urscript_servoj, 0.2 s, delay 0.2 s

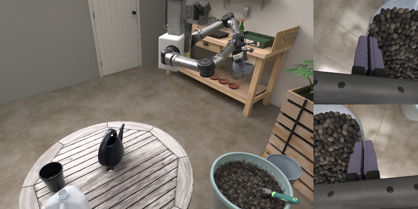R joints 94 27 -76 103 68 -96 73, 569 -72 337, 50 3 -87, 0 -100 -3, 2. L joints 124 25 -115 103 89 -65 79, 568 74 338, 50 -3 -87, 0 -100 4, 2. Torso joints 249. Base. Camera 715 -1663 952, -40 74 -54, 88 47 0
servoj([1.6405, 0.4680, -1.3194, 1.7998, 1.1954, -1.6672, 1.2745]) # right
rq_move(250) # right
servoj([2.1681, 0.4317, -2.0043, 1.8055, 1.5483, -1.1348, 1.3840]) # left
rq_move(250) # left
set_torso([0.249])
set_base([0.000, 0.000, 0.0000])

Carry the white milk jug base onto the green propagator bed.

servoj([1.6387, 0.4729, -1.3124, 1.8038, 1.1988, -1.6580, 1.2697]) # right
rq_move(244) # right
servoj([2.1675, 0.4298, -2.0045, 1.8037, 1.5471, -1.1344, 1.3867]) # left
rq_move(244) # left
set_base([0.056, 0.119, 0.2296])
